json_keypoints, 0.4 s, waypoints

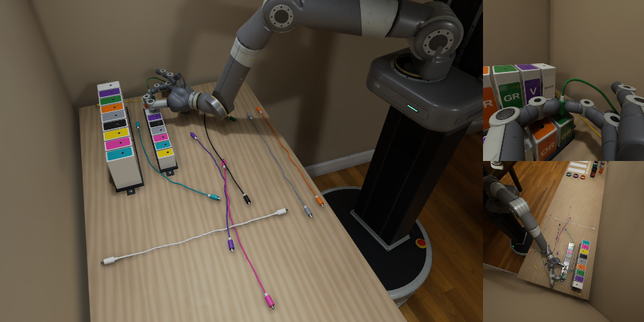R 673 -587 82, 63 -77 -5, -77 -63 1, 5, tips 0 -17 157, 30 95 176, 0 11 159, -30 95 176. Base. Camera 929 532 813, -35 -62 -70, -87 50 0
{"arm": {"points": [597.4, -494.2, 88.8, 682.9, -579.0, 82.1, 663.8, -594.7, 82.4], "thumb": [0.0, -16.8, 156.7], "index": [30.3, 95.1, 176.0], "middle": [0.0, 11.1, 159.1], "ring": [-30.3, 94.6, 175.9]}, "base": [0.0, 0.0, 0.000]}

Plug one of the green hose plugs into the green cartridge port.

{"arm": {"points": [597.6, -494.2, 70.1, 681.3, -580.5, 63.1, 665.8, -593.2, 63.4], "thumb": [0.0, 3.9, 143.6], "index": [30.3, 94.8, 176.1], "middle": [0.0, -22.0, 134.0], "ring": [-30.3, 95.5, 176.0]}, "base": [0.1, 0.0, 0.000]}
